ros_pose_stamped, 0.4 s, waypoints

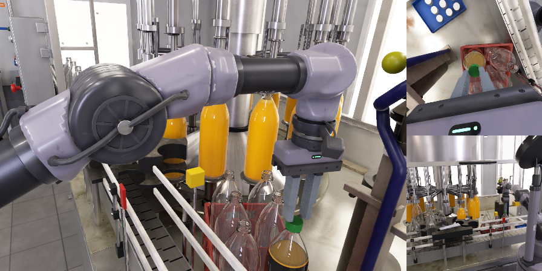R 651 -57 306, 1 -1 -100, -95 30 -1, 25. Camera 259 -340 636, 49 79 -38, 86 -51 4
pose: {position: {x: 0.6511, y: -0.0574, z: 0.3056}, orientation: {x: -0.591, y: 0.806, z: -0.005, w: 0.001}}
gripper: {position: 0.0252}

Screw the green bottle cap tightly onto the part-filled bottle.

pose: {position: {x: 0.6496, y: -0.0566, z: 0.3008}, orientation: {x: -0.591, y: 0.807, z: -0.001, w: 0.001}}
